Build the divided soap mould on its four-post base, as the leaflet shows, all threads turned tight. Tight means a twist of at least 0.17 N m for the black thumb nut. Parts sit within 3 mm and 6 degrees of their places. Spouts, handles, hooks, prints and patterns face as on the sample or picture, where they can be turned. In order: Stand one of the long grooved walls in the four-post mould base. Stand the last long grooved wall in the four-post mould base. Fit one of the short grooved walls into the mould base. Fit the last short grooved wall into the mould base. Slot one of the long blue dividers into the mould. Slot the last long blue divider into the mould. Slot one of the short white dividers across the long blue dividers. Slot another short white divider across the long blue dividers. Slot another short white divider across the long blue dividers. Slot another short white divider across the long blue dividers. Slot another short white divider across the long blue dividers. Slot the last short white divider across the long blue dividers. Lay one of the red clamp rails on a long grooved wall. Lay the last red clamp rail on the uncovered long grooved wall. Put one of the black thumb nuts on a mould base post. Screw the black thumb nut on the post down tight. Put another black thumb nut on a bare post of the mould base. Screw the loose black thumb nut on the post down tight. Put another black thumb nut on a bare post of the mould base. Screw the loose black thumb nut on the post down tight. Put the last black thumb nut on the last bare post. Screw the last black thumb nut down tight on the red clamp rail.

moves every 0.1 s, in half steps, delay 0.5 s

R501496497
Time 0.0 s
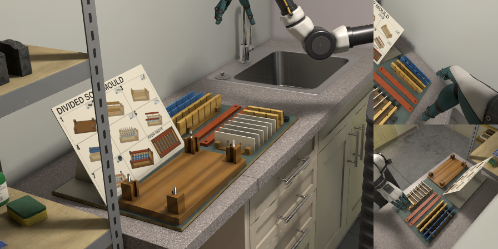C523 R532616739500600500406500533096t515488623i521606624m504606625r487607622l472604602e596631712

hold
Ri501500500r500489501l500498501
R503498497i502500500m501500500r500458494l502476507
Rm502500500r502437467l506446496
Rm502500500r503449447l507439468
Ri501500500r502476456l505461455
Rr501496479l501489465
Rl500501483
Rt500501500i500499500m500499500r500501495
R501492497t500512501i500485501m500488500l501500497
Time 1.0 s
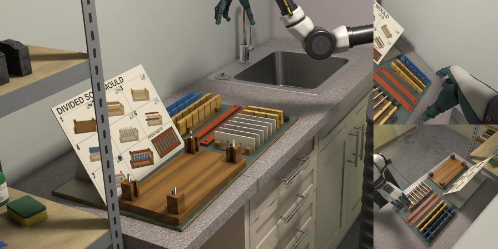C523 R532616739500600500406500533096t515488623i523605624m505606625r488563614l474578609e596631712

R501488497i500485501
R501482497t500514501i500487500m500488500r500500499
R501482497t500512500i500489500m500488500
R503484497t500513500i500488500m500488500
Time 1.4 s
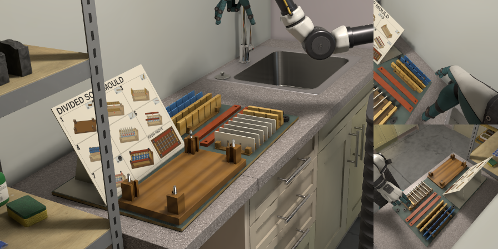C523 R532616739500600500406500533096t515488623i524605624m506606625r490539570l478539563e596631712

Rt500513500i500488500m500488500
Rt500512500i500488500m500488500
Rt500510500i500488500m500488500
Rt500509500i500489500m500488500
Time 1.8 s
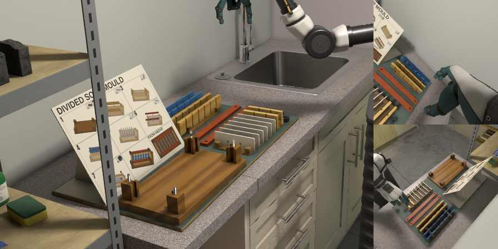C523 R532615739500600500406500533080t515499624i524591625m506596625r490540566l479539560e596630713

Rt500509500i500495500m500490500
Rt500505500i500497500m500495500
Rt500504500m500496500
R500492496t500501500i500498500
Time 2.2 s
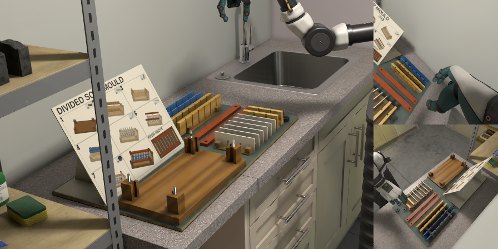C523 R532613739500600500406500533050t515514624i524577625m506581625r490540566l479539560e596629713

R502478495t500507498i500495499m500496498r500500499l500500498e502482499
R503460497t500503499i500498499m500498499r500500499l500500499e504464500
R503444497t500501500i500501500m500501500r500500501e504448500
R503444497r500500501l500500501e503446503
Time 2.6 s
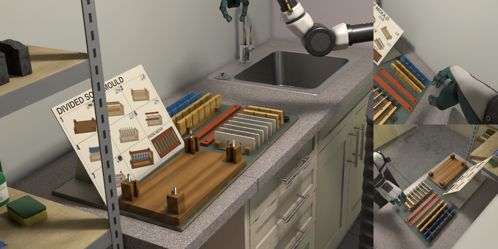C523 R532613739500600500406500533025t515526625i524566626m506566626r490540566l479539560e596629713

R501452497e503454503
R501458497e503460501
R501462497e503462501
R501464497e504466498
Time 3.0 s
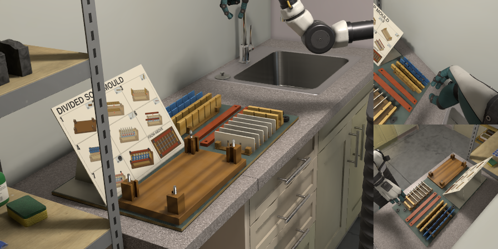C523 R532610739500600500406500533017t515531623i524562625m506563624r490540565l479539559e596625713

R501462497e504462498
R501464497e504464498
R501476497
hold
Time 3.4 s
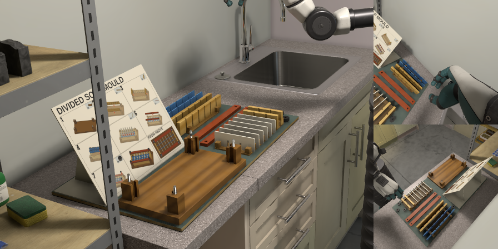C523 R532600739500600500406500533021t515529624i524565625m506565625r490540566l479539560e596615713

hold
hold
hold
hold
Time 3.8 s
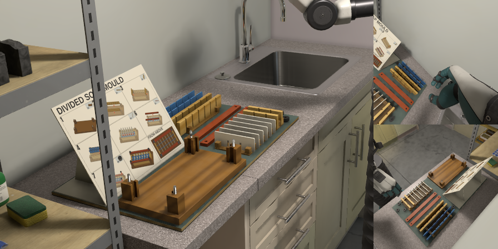C523 R532592739500600500406500533021t515529624i524565625m506565625r490540566l479539560e597607713

B501501501
B505506508
B514515520
B523526535
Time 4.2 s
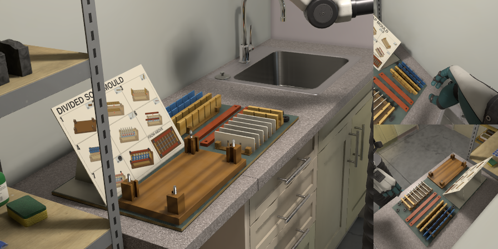C523 R532592739500600500406500533021t515529624i524565625m506565625r490540566l479539560e597606713

B531536547
B535542554
B537544556
B535542555
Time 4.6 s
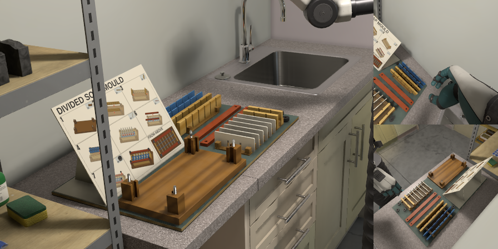C523 R531591738500600499405500532021t515529624i524565625m506565625r490540566l479539560e596606712

B531537549
B524529539
B516518525
R511494506
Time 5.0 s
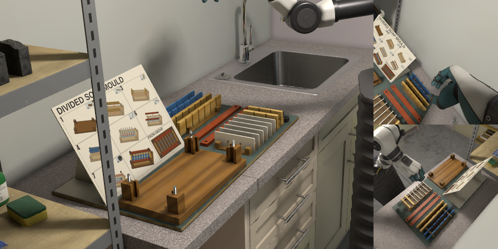C523 R512591715500600499402500522021t515529624i524565625m506565625r490540566l479539560e576605692

hold
hold
hold
hold
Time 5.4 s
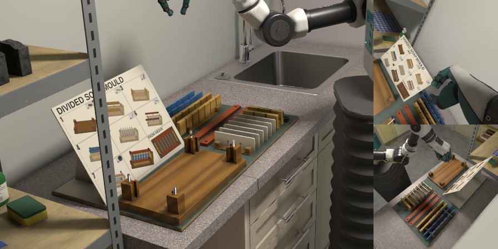C523 R485592675501600500400501506021t515529624i524565625m506565625r490540566l479539560e555606669

hold
hold
hold
hold
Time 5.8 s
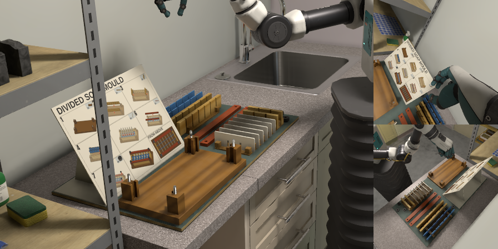C523 R484591672500600500400500504021t515529624i524565625m506565625r490540566l479539560e553606666

hold
hold
R501498497
R499502503
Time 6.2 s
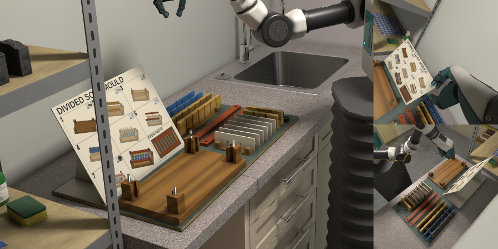C523 R483592671500600500400500504021t515529624i524565625m506565625r490540566l479539560e553606666

R496510515498498501500
R494520531494498501500
R492528545492498501500
R491536559492496501500
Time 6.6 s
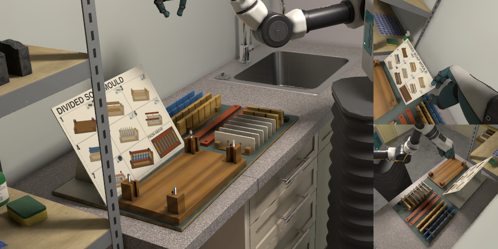C523 R484591672500600500400500504021t515529624i524565625m506565625r490540566l479539560e553606666

R494542569493496503500
R498548578493494503500
R502552582491494504500
R510554590494492505500
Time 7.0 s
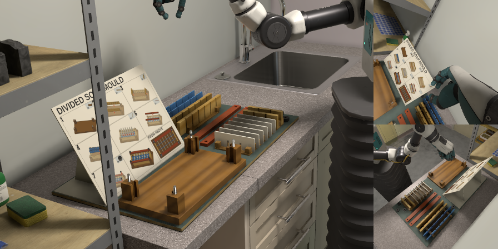C523 R482594675500600498400500503021t515529624i524565625m506565625r490540566l479539560e553608669

R517552591494492507500
R527550593497490508500
R534548590499488507500
R542542584502486505500
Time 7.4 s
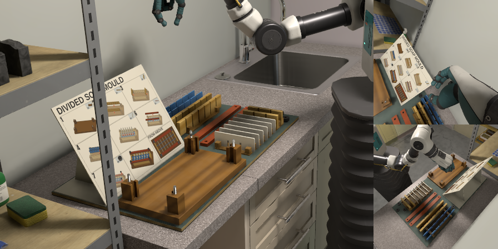C523 R480603688499600492400499500021t515529624i524565625m506565625r490540566l479539560e552616681

R549538574504484505500
R556534565506484504500
R560528554507482501500
R562524544506480499500
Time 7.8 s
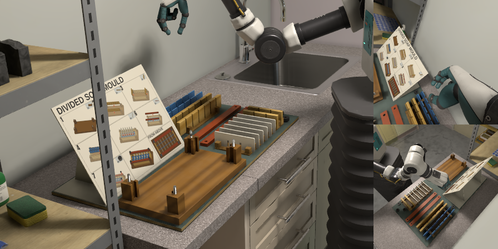C523 R483614708495599488400494494021t515529624i524565625m506565625r490540566l479539560e557628700

R562520536508480499500
R559516524507480497500
R557514514506480495500
R552512509506482495500
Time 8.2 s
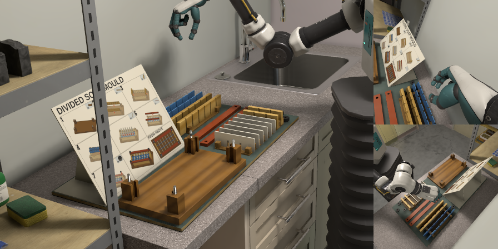C523 R492623724493599490402491484021t515529624i524565625m506565625r490540566l479539560e568638720

R546508505506484495500
R540506502506486495500
R530504499505490496500
R521502497503494497500
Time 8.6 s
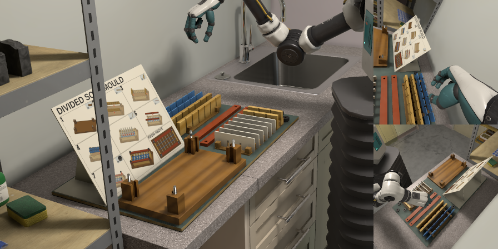C523 R504628732494600495405493470021t515529624i524565625m506565625r490540566l479539560e582640736

hold
R505498496
hold
hold
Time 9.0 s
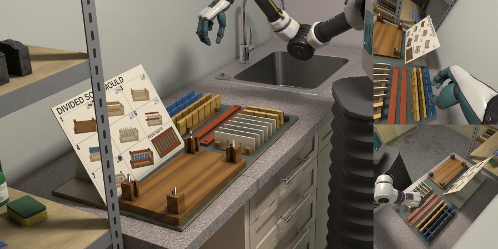C523 R514631734498600499409498459021t515529624i524565625m506565625r490540566l479539560e591639746

hold
hold
hold
R503494497
R502492495
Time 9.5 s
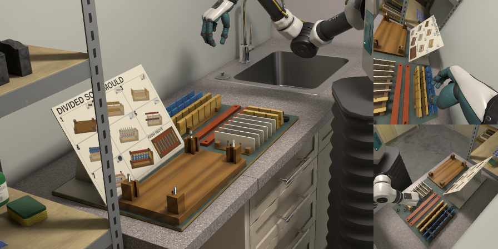C523 R516632734500600500410500456021t515529624i524565625m506565625r490540566l479539560e594639748

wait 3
R501502497500506500500
R499510498500514500500
R494530496500524500500
R489550494500532500500
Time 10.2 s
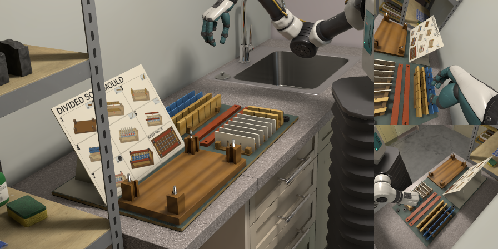C523 R516631734500600500410500456021t515529624i524565625m506565625r490540566l479539560e594638748

R482564490500536500500
R479566488500538500500
R476568487500538500500
R474568486502538499500
R472568486502538499500
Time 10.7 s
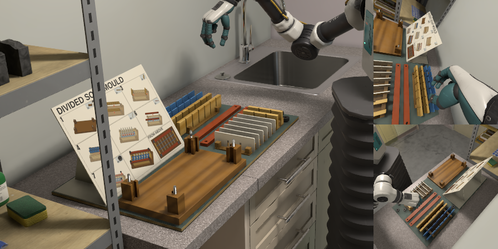C523 R516633734500600500408500462021t515529624i524565625m506565625r490540566l479539560e594641747

R471566485502538499500
R472566486503538501500
R472564486503538501500
R472564486500538500500
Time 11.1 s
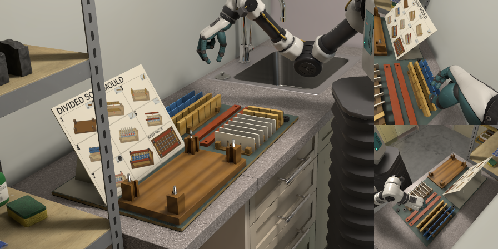C523 R512646733500600499401500486021t515529624i524565625m506565625r490540566l479539560e594653734

R475562487500538500500
R481558491503536501500
R486552493503532501500
R491538495501522502500
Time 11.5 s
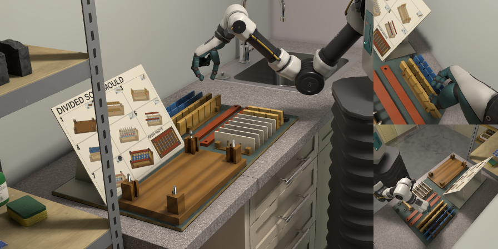C523 R506660730501600499401501513021t515529624i524565625m506565625r490540566l479539560e591662716

R497526497
R502510499500502500500
hold
hold
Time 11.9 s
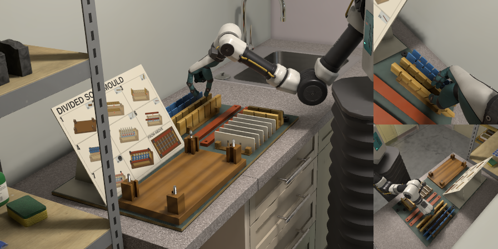C523 R500675728501600500409501541021t515529624i524565625m506565625r490540566l479539560e590665703

hold
R503502497503502501500
R505510496
R505520496
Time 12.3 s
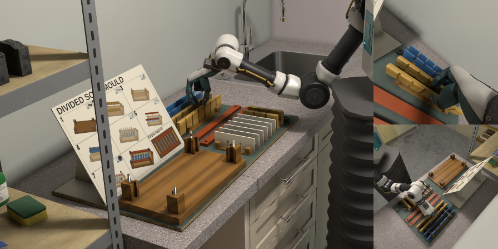C523 R499682728500600500413500550021t515529624i524565625m506565625r490540566l479539560e591666700

R503522497t500505500i500495500m500496500
R503520497
R501514497i500495500m500495500
Rt500504500i500495500m500495500
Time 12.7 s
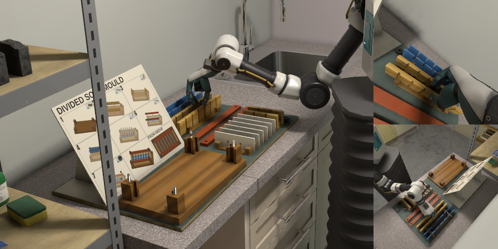C523 R499683728500600500414500551021t515529624i524565625m506565625r490540566l479539560e591667699

Rt500504500i500500499m500498500
Rt500502499i500498499
Rt501508497i499495498m500497498r500500498l500500498
Rt501514495i498491498m500493497r500500497l501500497
